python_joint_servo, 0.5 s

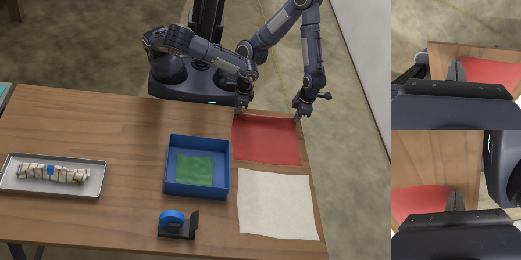R joints -30 62 42 97 -50 65 7, 266 163 51, -5 0 -100, -100 0 5, 2. L joints 34 8 -5 121 -25 43 -111, 277 419 51, -5 0 -100, 100 0 -5, 2. Torso joints 415. Base. Camera 1533 -121 1248, -68 7 -73, -3 99 12
right.servo_j([-0.521, 1.077, 0.739, 1.701, -0.866, 1.127, 0.115])
right.gripper.move(0.002)
left.servo_j([0.592, 0.142, -0.083, 2.109, -0.436, 0.758, -1.933])
left.gripper.move(0.002)
torso.move(0.415)
base.move(0.000, 0.000, 0.000)

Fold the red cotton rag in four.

right.servo_j([-0.437, 1.113, 0.762, 1.427, -0.759, 1.351, -0.159])
right.gripper.move(0.003)
left.servo_j([0.470, 0.256, -0.022, 1.845, -0.434, 1.057, -1.814])
left.gripper.move(0.003)
